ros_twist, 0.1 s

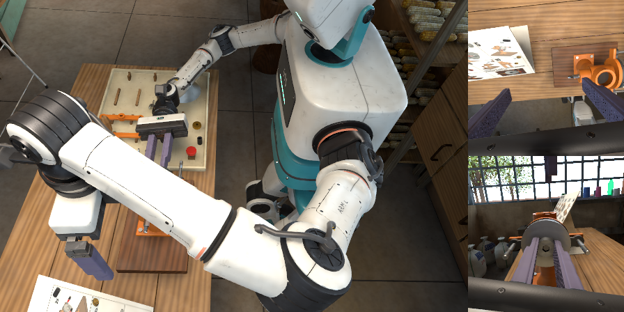R 444 128 159, 2 100 0, 98 -2 -21, 26. L 470 350 311, 0 0 -100, 4 -100 0, 128. Base. Camera 305 578 835, -6 -59 -80, -100 2 6

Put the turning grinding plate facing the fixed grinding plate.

right_twist: {linear: {x: 0.000, y: 0.000, z: 0.000}, angular: {x: 0.00, y: 0.00, z: 0.00}}
right_gripper: {position: 0.040}
left_twist: {linear: {x: 0.000, y: 0.000, z: 0.000}, angular: {x: 0.00, y: 0.00, z: 0.00}}
left_gripper: {position: 0.128}
cmd_vel: {linear: {x: 0.000, y: 0.000}, angular: {z: 0.00}}
